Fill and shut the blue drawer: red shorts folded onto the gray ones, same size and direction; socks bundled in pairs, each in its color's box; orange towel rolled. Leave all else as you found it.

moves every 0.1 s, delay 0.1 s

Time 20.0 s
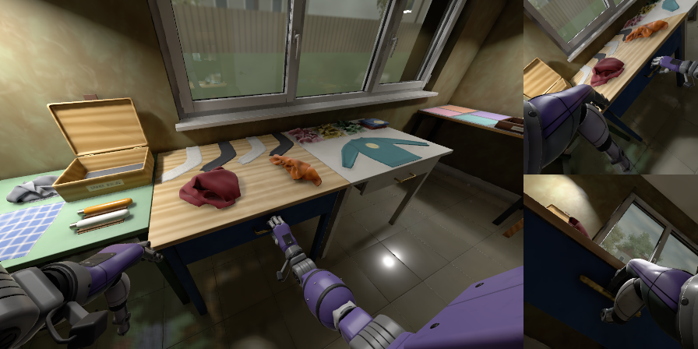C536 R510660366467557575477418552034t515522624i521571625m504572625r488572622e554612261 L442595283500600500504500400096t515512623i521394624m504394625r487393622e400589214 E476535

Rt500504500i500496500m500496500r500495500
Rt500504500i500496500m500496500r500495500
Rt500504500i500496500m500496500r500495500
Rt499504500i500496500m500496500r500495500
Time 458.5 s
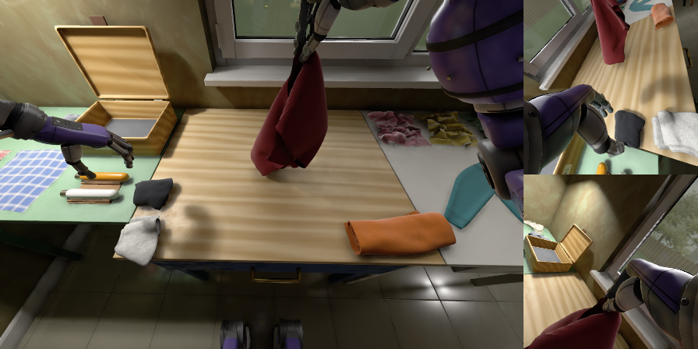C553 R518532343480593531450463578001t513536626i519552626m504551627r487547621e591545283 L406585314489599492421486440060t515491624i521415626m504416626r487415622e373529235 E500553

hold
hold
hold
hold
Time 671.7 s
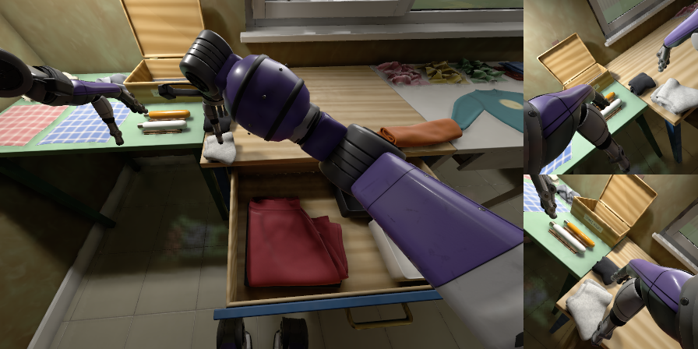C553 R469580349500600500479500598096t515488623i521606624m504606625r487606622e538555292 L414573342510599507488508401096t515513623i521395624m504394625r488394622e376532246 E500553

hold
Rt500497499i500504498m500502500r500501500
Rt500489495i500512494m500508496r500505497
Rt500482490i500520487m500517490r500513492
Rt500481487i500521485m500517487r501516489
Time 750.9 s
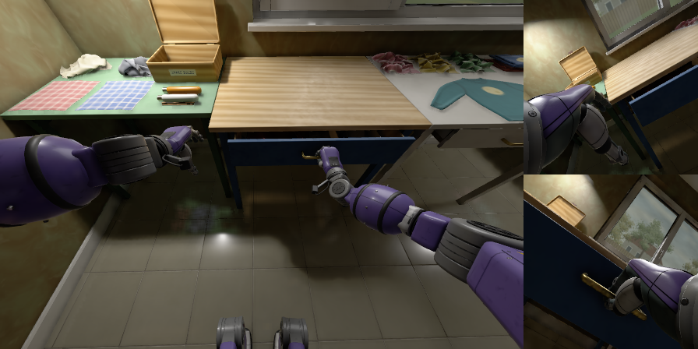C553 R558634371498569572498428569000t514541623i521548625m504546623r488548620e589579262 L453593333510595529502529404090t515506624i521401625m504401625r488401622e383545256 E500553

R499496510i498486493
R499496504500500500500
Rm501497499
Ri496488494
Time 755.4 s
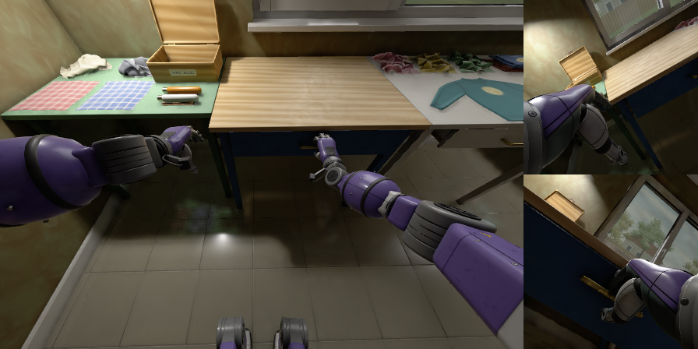C553 R558634382498569572499428569032t515523624i521570625m505571624r488571621e579579271 L453593333511595530502529404090t515506624i521401625m504401625r488401622e383545257 E500553

R500494496m500511502
R500490492m499510503
R501489489m499506502
R501490487m500495500e520494491
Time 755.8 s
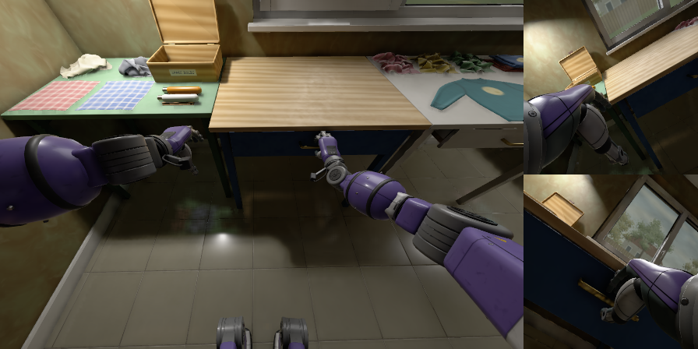C553 R558630380498569572499428569037t515523624i521570625m504581627r488571621e582578269 L453593333511595530502529404090t515506624i521401625m504401625r488401622e383545257 E500553

R501489486m500490498
R501489488m500491498
R500494492
hold
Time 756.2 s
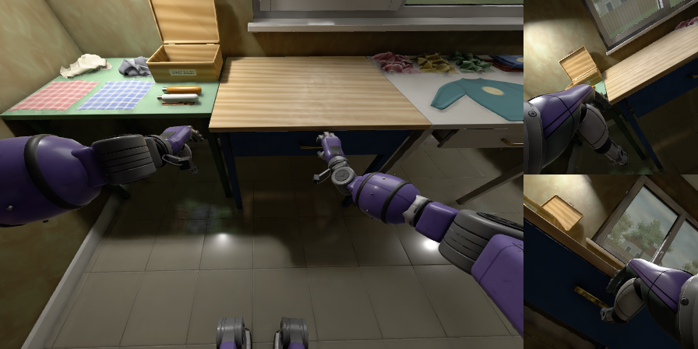C553 R559626374498569572498428569033t515523624i521570625m504572625r488571621e590576264 L453593333511595530502529404090t515506624i521401625m504401625r488401622e383545257 E500553

hold
hold
R500493494498500500500t500494500i500507500m500506500r500506500
R500485488495499501500t500488500i500512500m500512500r500512500
R500478482493499501500t500484500i499516500m500516500r500514500
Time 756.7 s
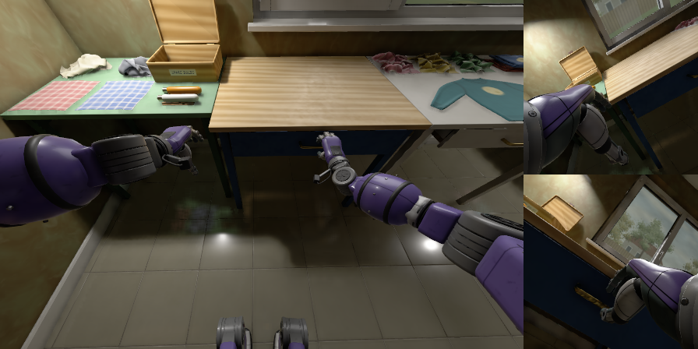C553 R559625373498570571498429570035t515522624i522572625m504572625r488573621e592575263 L453593333511595529502529404090t515506624i521401625m504401625r488401622e383545256 E500553

R499475478492499501500t500483500i499517500m500517500r500516500
R498474476491499501500t500482500i500515500m500517500r500515500
R498475476491499501500t500484500i500513500m500516500r500515500e523471493
R498476475491499501500t500489499i500508500e521470493
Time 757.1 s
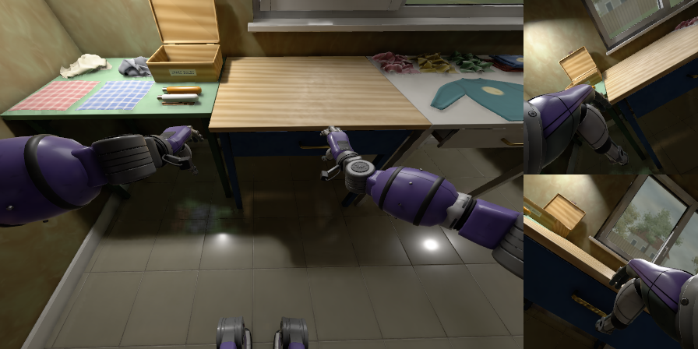C553 R558614364496578563499437578078t515500624i521593626m504594626r488593622e603566259 L453593333511595530502529404090t515506624i521401625m504401625r488401622e383545257 E500553

R499476474490499501500i500505499r500507500
R498476474489498502500i500503499
R497476474489497502500
R497478474489497501500
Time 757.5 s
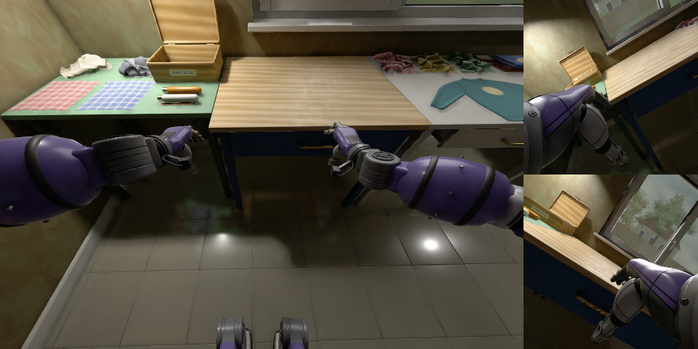C553 R557604352493586551498449586096t515489623i521601626m504604625r488605622e612554255 L453593333511595529502529404090t515506624i521401625m504401625r488401622e383545257 E500553

R497478475489498501500
R497482479490498502500
R498488485493498501500
R499494492496499500500
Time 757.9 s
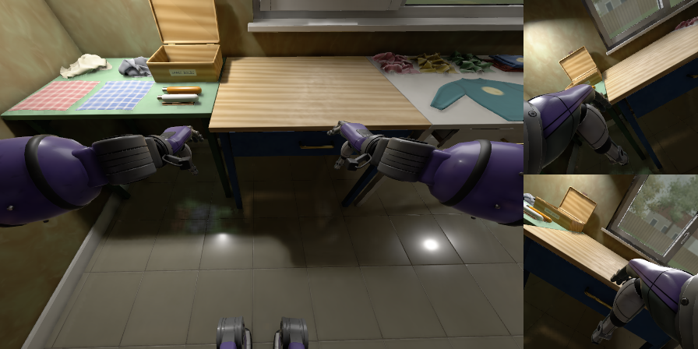C553 R555596341490592537496463593096t515489623i521602626m504604625r488605622e617545251 L453593333511595530502529404090t515506624i521401625m504401625r488401622e383545257 E500553

hold
hold
hold
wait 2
R501499501
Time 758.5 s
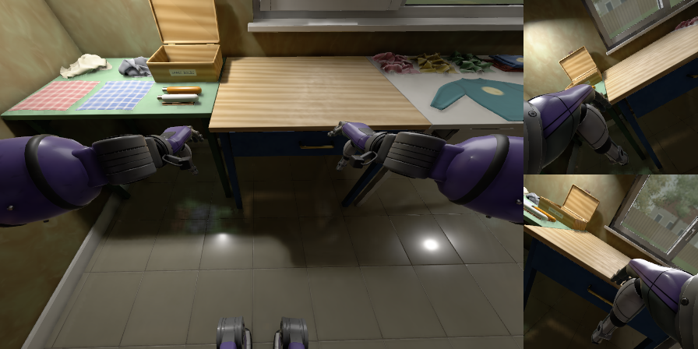C553 R555594339489594533495466594096t515489623i521602626m504604625r488605622e617543250 L453593333511595529502529404090t515506624i521401625m504401625r488401622e383545257 E500553

hold
hold
hold
hold
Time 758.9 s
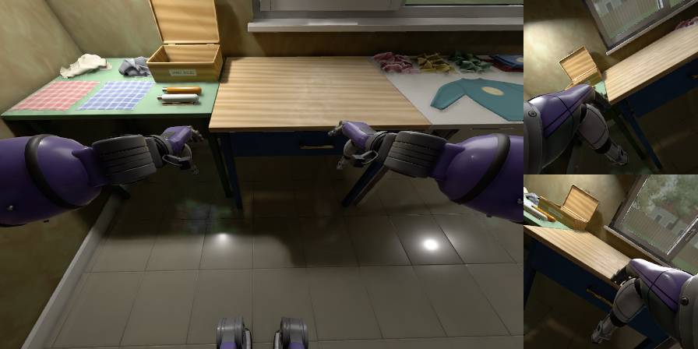C553 R555594339489594533495466594096t515489623i521602626m504604625r488605622e617543250 L453593333511595529502529404090t515506624i521401625m504401625r488401622e383545257 E500553

hold
hold
hold
hold
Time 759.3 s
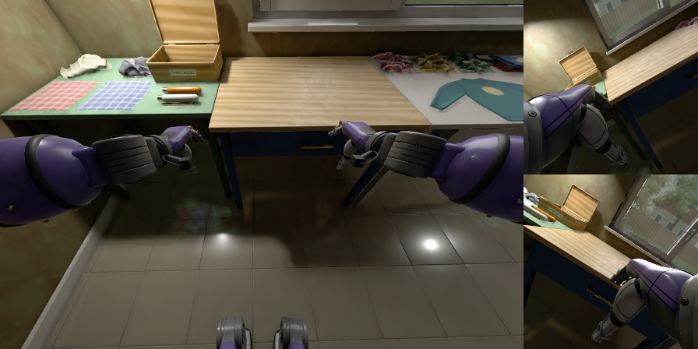C553 R555594339489594533495466594096t515489623i521602626m504604625r488605622e617543250 L453593333511595529502529404090t515506624i521401625m504401625r488401622e383545257 E500553

hold
hold
hold
hold
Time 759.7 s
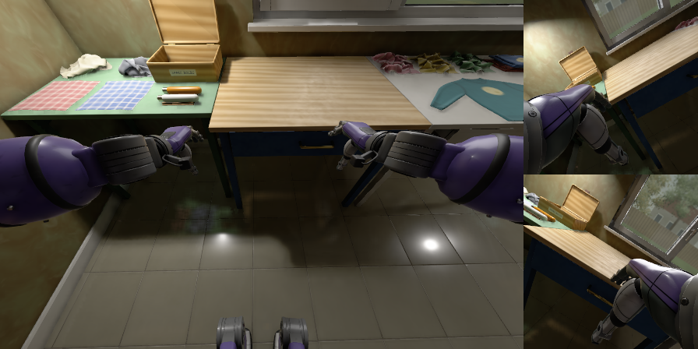C553 R555594339489594533495466594096t515489623i521602626m504604625r488605622e617543250 L453593333511595529502529404090t515506624i521401625m504401625r488401622e383545257 E500553

done
